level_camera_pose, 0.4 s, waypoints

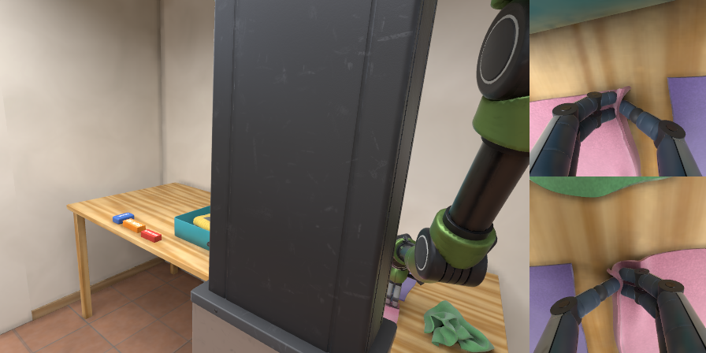R 473 619 895, -2 100 -3, -57 -4 -82, 0, tips 0 -6 140, 12 10 144, -12 9 144. L 285 619 1025, -3 100 -2, 77 3 63, 0, tips 0 9 143, 12 -9 144, -12 -8 143. Base. Camera 636, 1 23 97, 100 -6 0
R618655474498600497443496418000t500500500i500500500m500500500 L571655506497600498577503563000t500500500i500500500m500500500 B500500500

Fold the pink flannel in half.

R616647470t500519489i500481491m500482491 L569647502t500475485i500519491m500516492
